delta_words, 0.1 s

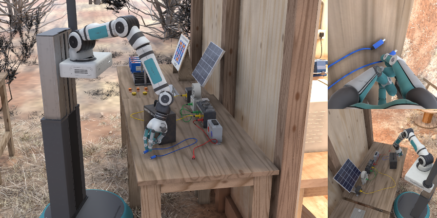R -70 861 1864, -30 92 -24, -78 -9 62, 34, tips 0 32 90, 8 -5 148, 8 14 151, -16 22 108, 18 6 106. Base. Camera 897, 0 33 94, 100 1 0

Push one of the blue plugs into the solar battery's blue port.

R left 25 up 9 near 8 tipaway 2 cw 11 tipright 9 close 15t500496511i499504499m499496499r500500500l505502485 B500500500
